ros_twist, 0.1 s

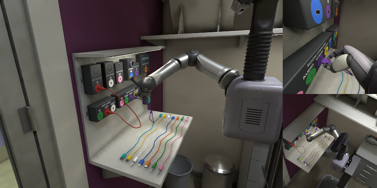R 597 -159 225, 74 -4 -67, -6 -100 -2, 4, tips 11 28 104, 13 52 106, 6 38 53, -8 36 47. Base. Camera 143 675 534, 42 -86 -30, -90 -43 -4

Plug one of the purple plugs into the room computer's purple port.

twist: {linear: {x: 0.000, y: 0.000, z: 0.000}, angular: {x: 0.00, y: 0.00, z: 0.00}}
gripper: {position: 0.000}
thumb: {thumb_x: 0.000, thumb_y: 0.000, thumb_z: 0.000}
index: {index_x: 0.000, index_y: 0.000, index_z: 0.000}
middle: {middle_x: 0.000, middle_y: 0.000, middle_z: 0.000}
ring: {ring_x: 0.000, ring_y: 0.000, ring_z: 0.000}
cmd_vel: {linear: {x: 0.000, y: 0.000}, angular: {z: 0.00}}
